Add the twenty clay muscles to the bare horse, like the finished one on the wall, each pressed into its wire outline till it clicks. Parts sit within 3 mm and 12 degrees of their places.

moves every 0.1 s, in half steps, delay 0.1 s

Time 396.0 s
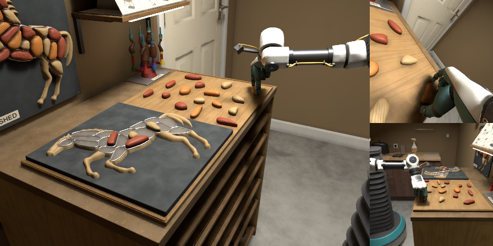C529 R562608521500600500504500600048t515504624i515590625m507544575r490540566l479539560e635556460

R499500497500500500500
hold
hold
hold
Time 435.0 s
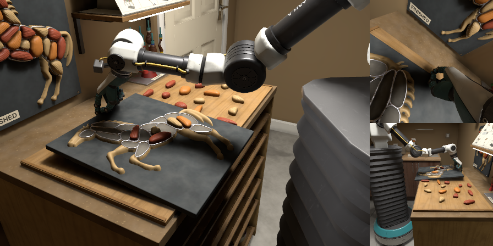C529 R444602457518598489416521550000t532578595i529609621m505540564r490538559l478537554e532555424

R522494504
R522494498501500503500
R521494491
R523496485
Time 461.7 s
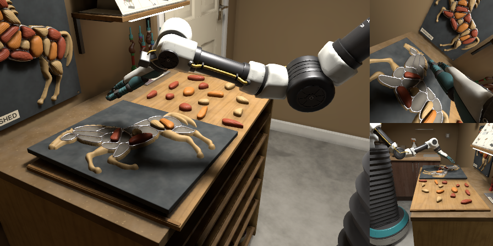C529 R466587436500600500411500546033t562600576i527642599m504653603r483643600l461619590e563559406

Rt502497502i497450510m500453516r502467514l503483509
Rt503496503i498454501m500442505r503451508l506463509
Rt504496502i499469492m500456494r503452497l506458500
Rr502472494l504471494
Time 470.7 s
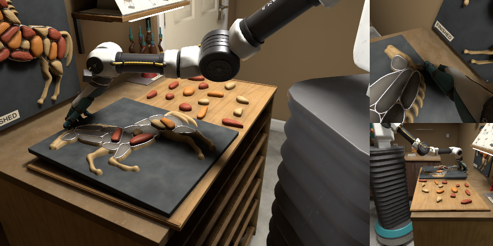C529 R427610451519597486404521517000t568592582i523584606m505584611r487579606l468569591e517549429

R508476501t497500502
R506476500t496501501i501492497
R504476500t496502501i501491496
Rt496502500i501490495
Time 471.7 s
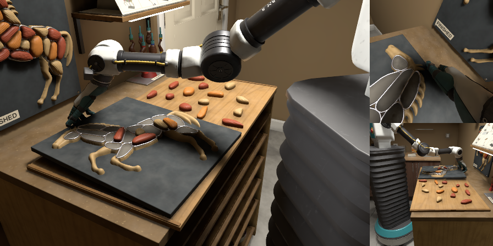C529 R428609452521597486404523517000t566594581i523583606m505584611r487579606l468569591e519550431

R505468493t493504499i501488493
R505470493i501488493
R507470492t502499500
R513472490t504498500
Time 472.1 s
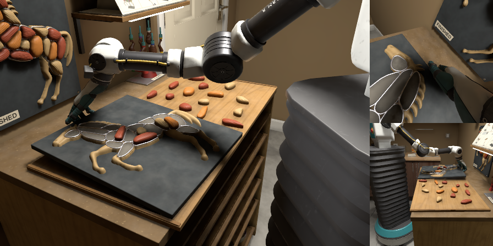C529 R429607451521597486404523517000t560598579i523580604m505584611r487579606l468569591e520551431

R518474488t504498500
R521478485500498506500
R524480483
R524480482t501499500i500491496
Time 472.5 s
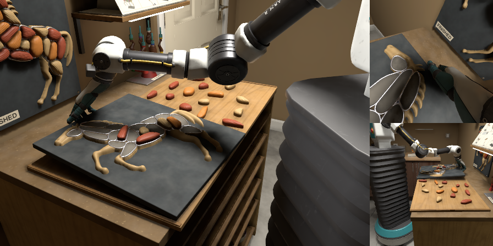C529 R431606449521597486404523518000t563596580i523580604m505584611r487579606l468569591e524553433

R522480483
R522480483i499492496
R522482481
R524482482i500492497
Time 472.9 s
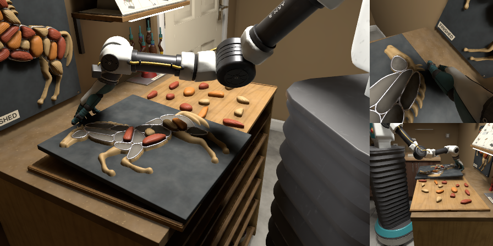C529 R435606447521597486404523518000t563596579i523580604m505584611r487579606l468569591e529556435

R526484482
R524482483
R524482482
R524482482
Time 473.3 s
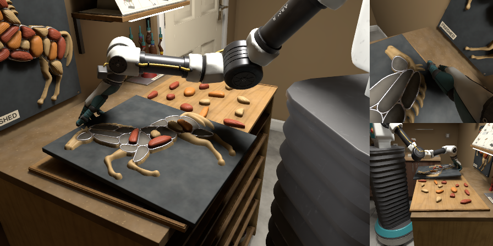C529 R439606444521597486404523517000t564596579i523580605m505584611r487579606l468569591e533558436

R518480486
R515482489i500494497
R510484491
R507484492
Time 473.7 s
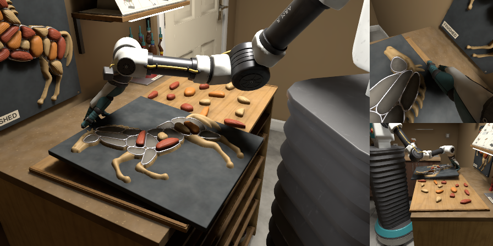C529 R443606442521597486404523517000t564596579i523579605m505584611r487579606l468569591e537559437

hold
hold
Ri500494496
Ri500495496
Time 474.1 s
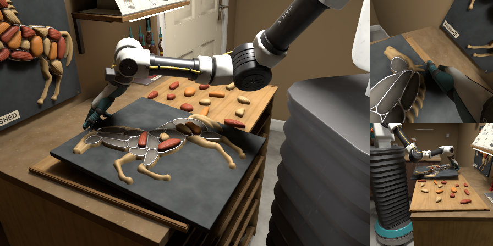C529 R444606441521597486404523517000t564596579i523579605m505584611r487579606l468569591e538559438

hold
R504482495
R510482491i500495497
R518482488
R521484485
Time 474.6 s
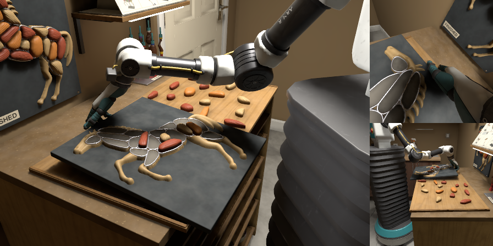C529 R445606440521597486404523517000t564596579i523581605m505584611r487579606l468569591e539560438

R524486483
R526488482l500498500
R529490481l500497500
R529488481i500492496l500497500
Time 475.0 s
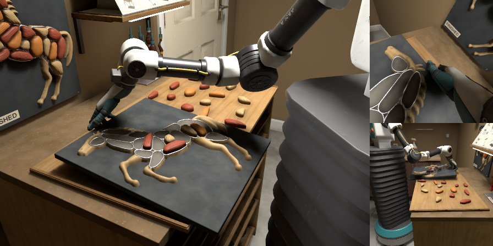C529 R449606438521597486404523517000t564596579i523582605m505584611r487579606l468570591e543561439

R524488483
R521488485
R519490484l501498499
R519490484
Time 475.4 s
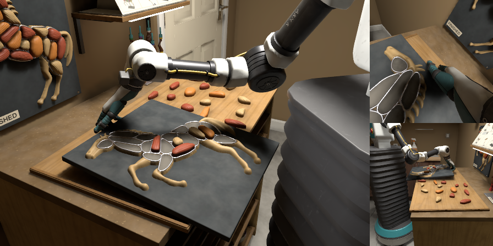C529 R453606436520597486404523517000t564596579i523580605m505584611r487579606l468569591e547562440

R518488488i500494497
R513488490
R507486492
Rl500498500
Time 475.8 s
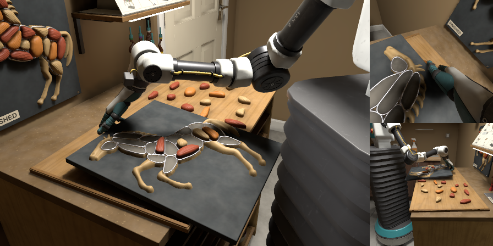C529 R456606435520597486404522517000t564596579i523580604m505584611r487579606l468569591e550562441

hold
Ri500495498
hold
hold
R507490494
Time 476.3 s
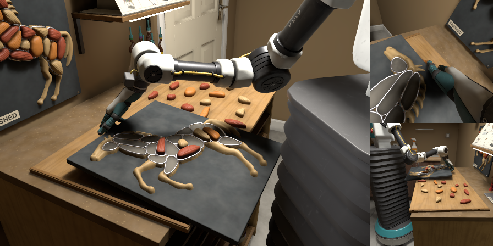C529 R456607434520597486404523517000t564596579i523579605m505584611r487579606l468568591e550562441

R513494490502500505500
R518496488i500496498l500499500
R520498486502500505500
R521496485502500505500
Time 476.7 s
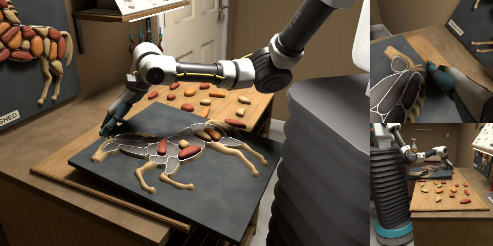C529 R457607434520597487404522517000t564596579i523580605m505584611r487579606l468569591e552563441

R520498486504500506500l501497499
R513498490505500508500
R507502492508498512500t500500501
R504506495510498513500l501497499
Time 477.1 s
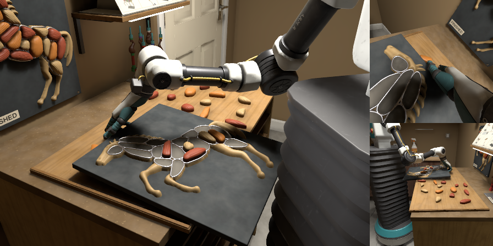C529 R460609432518598489404520517000t564596579i523581605m505584611r487579606l468569592e555564440

R504506495512498513500
R504504495512498513500
R504502495512498513500t501498502
R501500496i500495497
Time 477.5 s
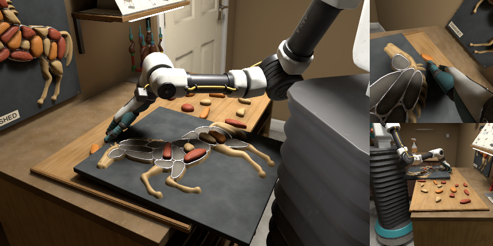C529 R460612432512599495402513517000t564597579i523580605m504584610r487579606l469568591e558566437

R501498498
R498496499t502497503
R498496499i500496496m501502502l500499499
R496496499i500497496m501502503
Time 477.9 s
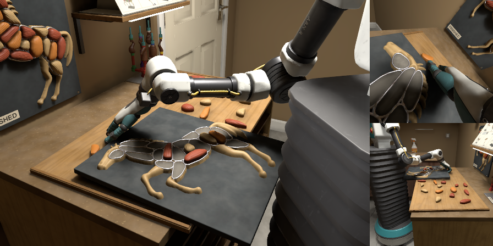C529 R459613432509600497402509517000t564597579i523579605m505583609r487579606l469567591e559567435

R496494500502500501500m501503503
Rt501497503i500498496m500504504l500501501
R496496500i500499496m500505504l500502501
R494496500m500506504
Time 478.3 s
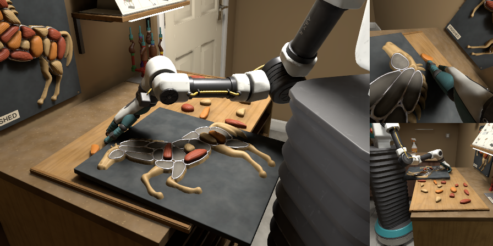C529 R459613433509600498402509517000t565596579i524578605m505581610r487579606l469567590e559567435

R491496501
R490496503i499500496m500508504
R489494502
R488494504i499501497m500509504
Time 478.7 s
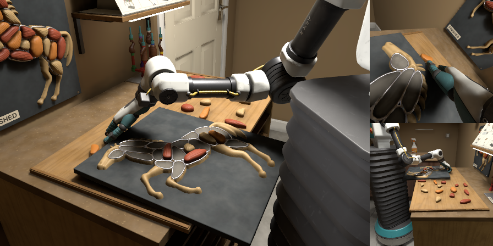C529 R458612433508600498402509517000t565595580i524578605m505580610r487579606l469568591e558567435

R486492503m500510504
R489482502502502501500t499500500i500499498
R494472500501506503500t499502498i500501501
R492456499502510505500i500501503m499499499
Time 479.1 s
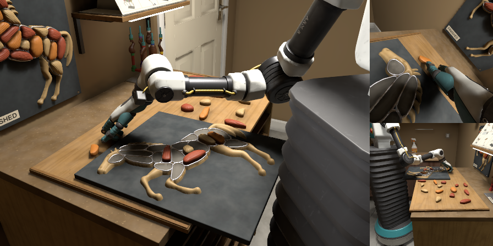C529 R456611434508600498402508518000t565594582i523579602m505589614r487579606l469568591e556567435

R490444498502512507500m500495497
R489440500502514507500m500494497
R489440500502512507500
R489448500502512505500
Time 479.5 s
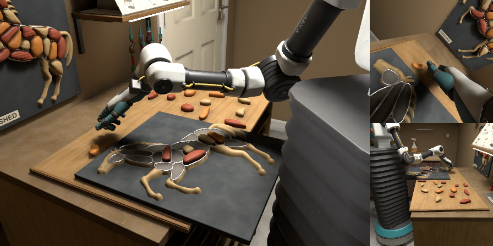C529 R454602434504600499403504525000t564595580i523580605m505586612r487579606l469568591e555566436

R490456498502510505500
R492468499
R496476499501504503500
R498484499
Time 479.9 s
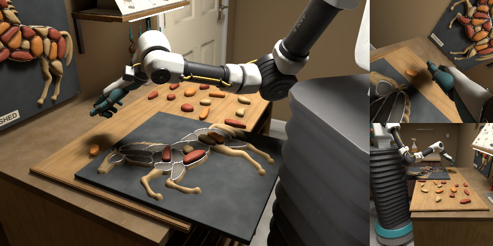C529 R452594434500600500405500531000t564596580i523580605m505584611r487579606l469568591e553566436

hold
R501494498
hold
hold
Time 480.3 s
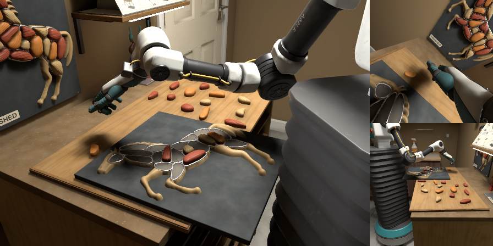C529 R452592434500600500405500532000t564596580i523580605m505584611r487579606l469568591e552565436

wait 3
R499498497
hold
hold
R499496497
hold
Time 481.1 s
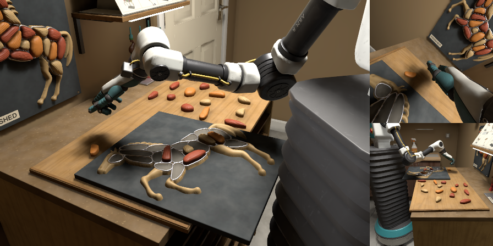C529 R451592434500600500405500532000t564596580i523580605m505584611r487579606l469568591e552565436

hold
hold
Rt507491506i499503506m500496499r500499500
Rt512464523i497511516m500481493r500489497l500496499
Rt496433539i494519518m500468481r502473486l502487495
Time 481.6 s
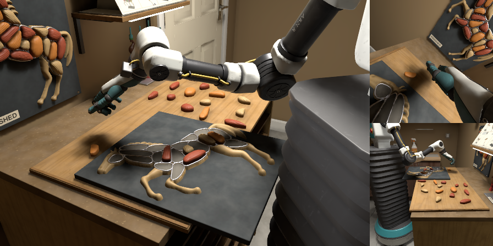C529 R451592434500600500405500532000t568591584i522583609m505581610r487578606l469568591e552565436

Rt459413537i494520510m501467470r503466469l507475484
Rt446427521i496511503m501479473r502474467l509476474
Rt458459505i498505500r501489477l509485476
Rt481480497m501497493r501497490l505496488
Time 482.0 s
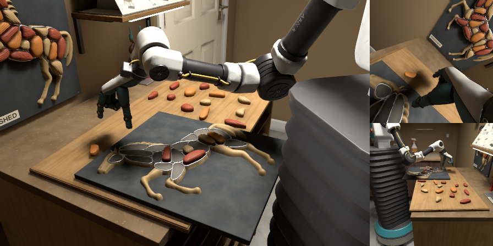C529 R451592434500600500405500532061t531499626i516605624m506545579r489541573l476541570e552565436

Rt490493498m500499497r501499496l502500494
R499498497t494506500i500494502l501500497
R488496487500492500500t496512501i500488502r500500499
R475498475500484500500t498513500i499488501
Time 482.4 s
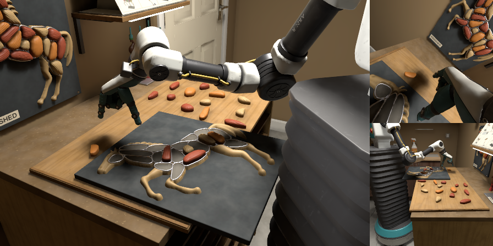C529 R451592434500600500405500532064t516494624i515602625m506543574r490540566l479539560e552565436

R456504459500470500500t499511500i499489500
R444514451500462500500t500512500i500490500
R444518451500462500500t500513500i500489500
R452518458500468500500t500512500i500490500
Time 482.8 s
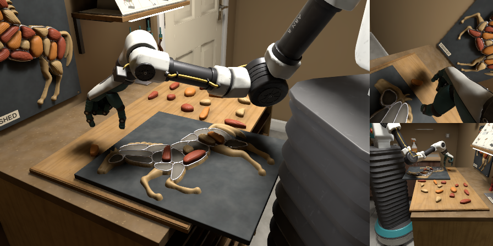C529 R443594427500600500401500513041t515509625i515586626m506543574r490540566l479539560e545567429

R467512470500478500500t500510500i500489500
R478506479499484502500t500502500i500496500
Rt501517497i502482497m500500498r500500498l500500498
R500498496t500502500i500495500m500501500r500501500l501500500
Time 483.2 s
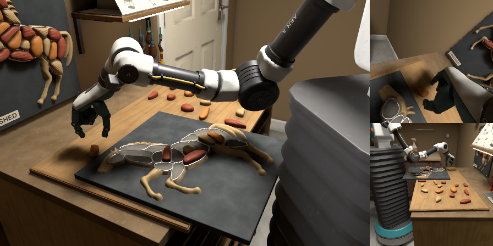C529 R436597421500600500400500498025t515519625i515576626m506543574r490540566l479539560e538566423

Rt500504499i500493499r500501500l501500500
Rt499495501i499505501m500500501r500500501l500500501
hold
hold
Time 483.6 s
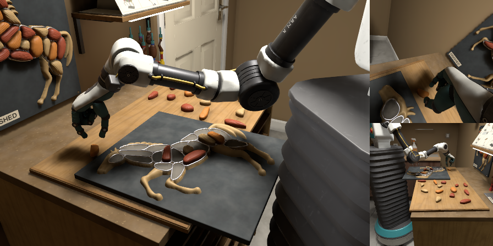C529 R436597421500600499400500498018t515524624i515570625m506544574r490540566l479539559e538566423

Rt500499500i500501500
R503496499
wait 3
R503498499496500499500
R502498501489500500500
R501500503478500500500
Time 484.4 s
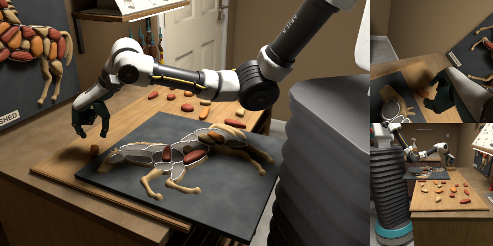C529 R436597421500600499400500498020t515522624i515572625m506544574r490540566l478539560e538566423

R502504505468500500500
R502506507458500499500
R502506507451500498500
R501506509447500499500
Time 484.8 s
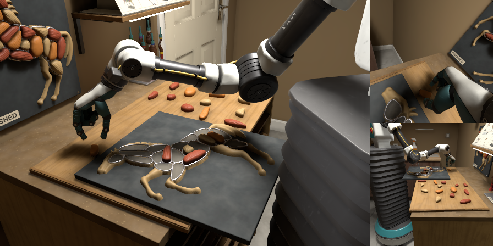C529 R436598422501598480400500498020t515522624i515572625m506543574r490540566l478539560e540563432

R502508507446500501500
R502508507452500501500
R502506505459500501500
R501504503468500500500
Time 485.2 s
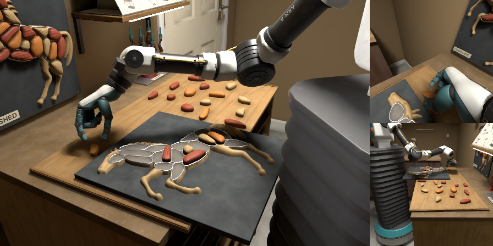C529 R436600422501586449400500498020t515522624i515572625m506543574r490540566l478539560e540557442

R502502501478500500500
R501502498
R503506499
R501512496
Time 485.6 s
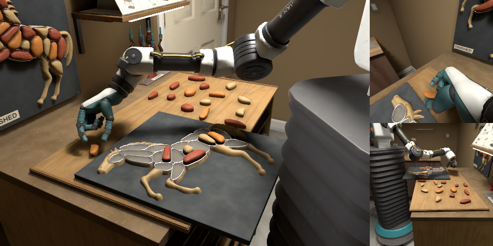C529 R436601423501577436400500498020t515522624i515572625m506543574r490540566l478539560e540555445

R503520497
R501522496
R501522498
R501516498
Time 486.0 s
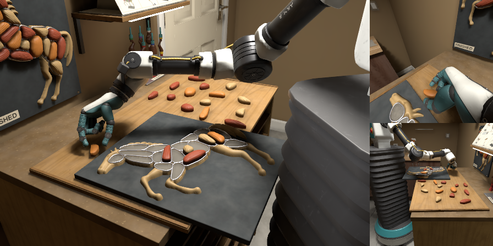C529 R436605422501577436400500498020t515522624i515572625m506543574r490540566l478539560e539556443

R503510499
R503504499
hold
hold
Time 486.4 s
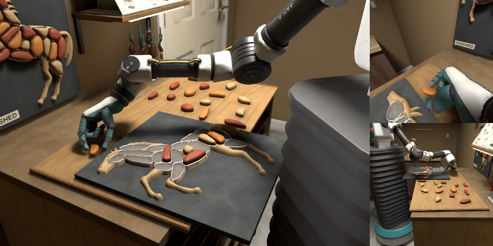C529 R436607423501577436400500498019t516523624i515572625m506543574r490540566l478539560e538557442

Rt499498501
hold
Rt499509500i500489500
Rt499503499i500496499r500500499
Rt500509498i501491498m500500497r500500497l501500498
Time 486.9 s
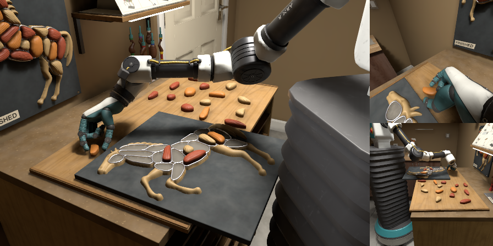C529 R436608423502577436400500498017t515525625i515570626m506543574r490540566l478539560e538557442

Rt501510497i501490497l501500497
Ri501491498m500500497r500500497
Rm500500497r500500497l501500497
R501494498m500500497r500500497
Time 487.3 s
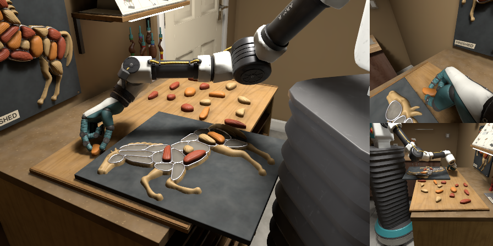C529 R436608423501577436400500498007t515531623i516562624m506544571r490540563l479539557e538557442

R501490498m500500497r500500497l500500498
R501482498m500500497r500500497l500500498
R503476497
R503474497m500500497r500501498l500501498
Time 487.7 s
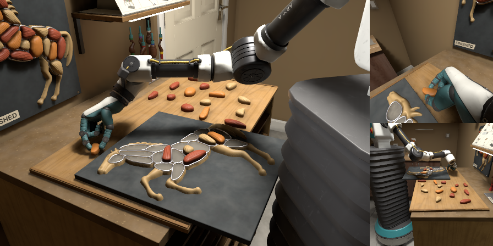C529 R436607422501577436400500498007t515531623i516563624m506544567r490540560l479539554e538557442

R503478499
R501484498
R501490498504500500500m500501498r499501499l500501499
R499492497513500501500
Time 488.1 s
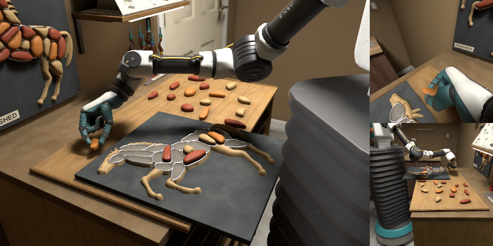C529 R436603423501577436400500498007t515531623i516563624m506544565r490541558l479540552e539556444

R498494495523500500500
R496494494534500500500r500501499l500501499
R496494494545500500500
R493492495555500502500
